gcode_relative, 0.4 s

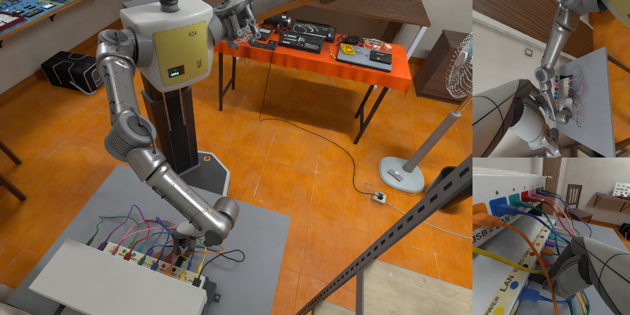R 665 -356 61, 24 -36 -90, -85 -52 -2, 0, tips 17 43 134, 18 58 136, 7 47 76, -11 44 67. L 445 33 567, 51 0 -86, 13 99 8, 16, tips 16 -28 122, 17 -74 123, 7 -47 80, -11 -44 71. Base. Camera 997 -436 923, -50 42 -76, 60 80 4

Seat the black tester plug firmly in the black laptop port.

T1 G91 G1 X2.0 Y-4.3 Z0.0
T1 M100 (middle) 0.1 0.1 -4.5
T1 M100 (ring) 0.0 0.9 -2.8
T2 G91 G1 X-0.2 Y0.9 Z0.1 A0.0 B0.0 C0.0 S16.9
